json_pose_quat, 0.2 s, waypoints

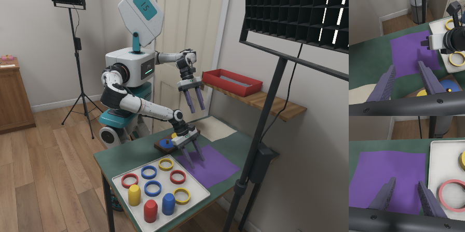R 567 -351 58, 55 -10 -83, -57 -78 -28, 55. L 508 -171 258, 49 -33 -81, -66 -75 -9, 55. Base. Camera 631 -1122 723, -22 85 -48, 95 29 8
{"right": {"position": [0.567, -0.351, 0.058], "rotation": [0.049, -0.898, 0.331, -0.287], "gripper": 0.055}, "left": {"position": [0.508, -0.171, 0.258], "rotation": [0.066, 0.885, -0.349, 0.300], "gripper": 0.055}, "base": [0.000, 0.000, 0.000]}

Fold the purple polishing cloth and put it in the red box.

{"right": {"position": [0.582, -0.349, 0.065], "rotation": [0.027, -0.901, 0.329, -0.280]}, "left": {"position": [0.521, -0.188, 0.216], "rotation": [0.076, 0.888, -0.336, 0.304]}}
